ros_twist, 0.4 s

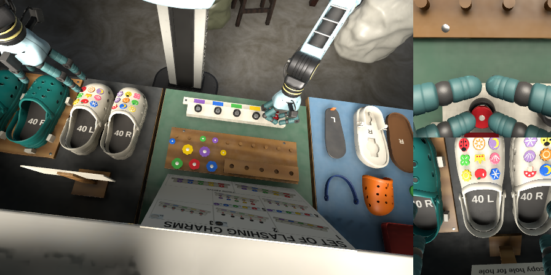R 465 -210 240, 0 0 -100, 0 100 0, 112, tips 19 -66 131, 19 66 131, -19 66 131, -19 -66 131. L 377 426 36, 34 2 -94, 5 -100 -1, 2, tips 19 10 107, 19 -8 106, -19 -13 109, -19 13 109. Base. Camera 735 189 710, -36 0 -93, -15 99 6

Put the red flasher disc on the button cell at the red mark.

right_twist: {linear: {x: 0.000, y: 0.000, z: 0.000}, angular: {x: 0.00, y: 0.00, z: 0.00}}
right_gripper: {position: 0.112}
right_thumb: {thumb_x: 0.000, thumb_y: 0.000, thumb_z: 0.000}
right_index: {index_x: 0.000, index_y: 0.000, index_z: 0.000}
right_middle: {middle_x: 0.000, middle_y: 0.000, middle_z: 0.000}
right_ring: {ring_x: 0.000, ring_y: 0.000, ring_z: 0.000}
left_twist: {linear: {x: 0.000, y: -0.001, z: 0.003}, angular: {x: 0.00, y: 0.00, z: 0.00}}
left_gripper: {position: 0.023}
left_thumb: {thumb_x: 0.000, thumb_y: 0.023, thumb_z: 0.005}
left_index: {index_x: 0.000, index_y: -0.029, index_z: 0.008}
left_middle: {middle_x: 0.000, middle_y: -0.029, middle_z: 0.007}
left_ring: {ring_x: 0.000, ring_y: 0.029, ring_z: 0.009}
cmd_vel: {linear: {x: 0.000, y: 0.000}, angular: {z: 0.000}}
